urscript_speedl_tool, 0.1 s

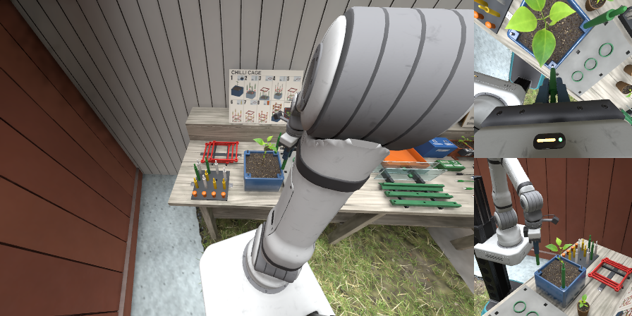R 205 475 442, 0 100 0, 73 1 69, 14. Base. Head -18 48. Camera 735, 0 74 67, 100 0 0

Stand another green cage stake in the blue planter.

speedl(in_tool([-0.006, -0.004, 0.074, 0.00, 0.00, 0.00]), a=5)
rq_move(255)
set_base([0.000, 0.000, 0.00])
set_head([0.00, 0.00])
